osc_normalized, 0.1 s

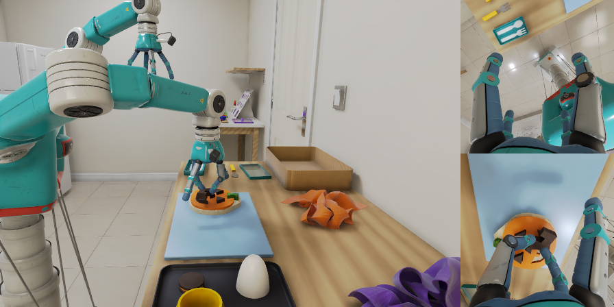R 484 -409 67, 1 0 -100, -57 82 -1, 15, tips 0 -13 123, 88 0 115, 0 15 123, -90 0 113. L 416 -51 344, 0 0 -100, 0 -100 0, 126, tips 0 73 123, 73 0 123, 0 -73 123, -73 0 123. Base. Camera 229 -1073 332, 42 88 -24, 90 -43 2

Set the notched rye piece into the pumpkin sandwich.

[0.021, 0.114, -0.010, -0.003, 0.001, 0.142, 1.00, 0.000, 0.000, 0.000, 0.000, 0.000, 0.000, 0.000, 0.000, 0.000, 0.014, 0.000, 0.007, 0.000, 0.000, 0.000, 0.000, 0.000, 0.000, -1.00, 0.000, 0.000, 0.000, 0.000, 0.000, 0.000, 0.000, 0.000, 0.000, 0.000, 0.000, 0.000, 0.000, 0.000, 0.000]
